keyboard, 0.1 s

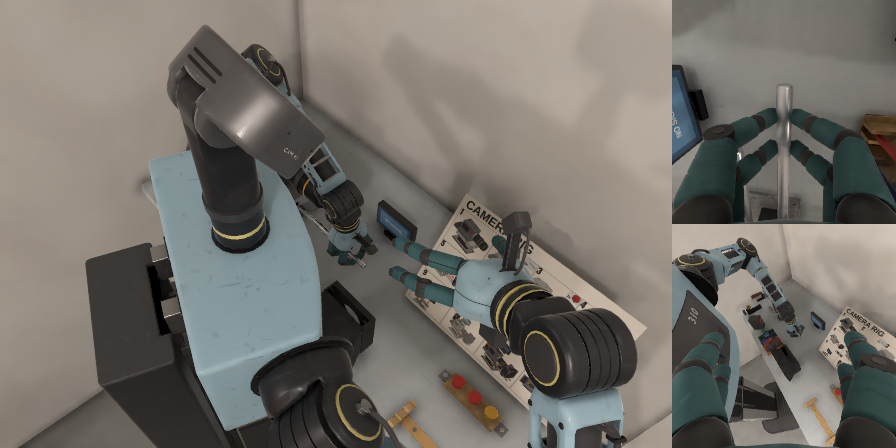R 140 526 366, -27 54 80, 96 22 18, 112, tips 19 -66 131, 19 66 131, -19 66 131, -19 -66 131. L 38 1038 735, 11 99 9, -74 14 -65, 8, tips 18 12 130, 19 -12 131, -19 -12 130, -19 12 130. Base. Camera 1113, 0 78 62, 100 0 0

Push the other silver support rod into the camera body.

L> a1 e1 x8
